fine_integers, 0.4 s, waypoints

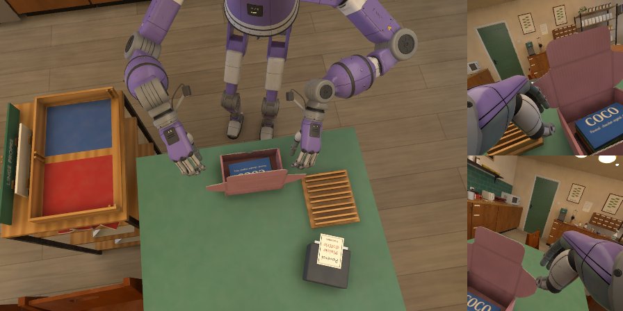R 608 -51 1087, 16 44 -88, 86 38 34, 22, tips 15 29 124, 21 65 125, 4 66 125, -12 66 122. L 499 214 961, 38 -25 -89, -90 -32 -29, 30, tips 15 -25 124, 21 -69 125, 5 -69 125, -12 -70 122. Base. Camera 888 125 2005, -33 -9 -94, -20 98 -2
60849,-5147,108734,-15434,-25288,-7214,2183,1519,2864,12404,2090,6509,12535,418,6585,12544,-1235,6605,12166,49855,21371,96111,-24200,18200,-7265,2969,1493,-2466,12396,2125,-6948,12519,453,-6922,12545,-1247,-7009,12185,0,0,0

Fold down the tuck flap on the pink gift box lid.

61815,1184,111333,-17013,-25910,-7409,2179,1533,2859,12401,2089,6516,12534,419,6579,12547,-1236,6599,12169,50507,28456,97218,-22716,17671,-8268,2958,1529,-2460,12377,2145,-6902,12587,455,-6929,12543,-1271,-6953,12203,-4,16,0
